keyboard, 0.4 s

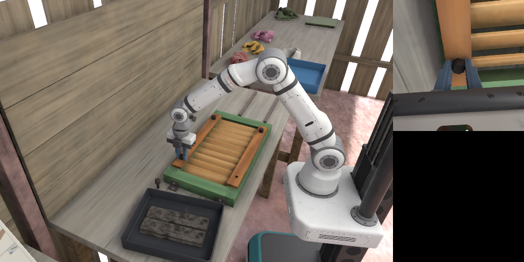R -47 861 1013, 1 100 0, 90 0 -43, 21. Base. Camera 1733, 1 58 81, 100 -2 0

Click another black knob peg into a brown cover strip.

> z15
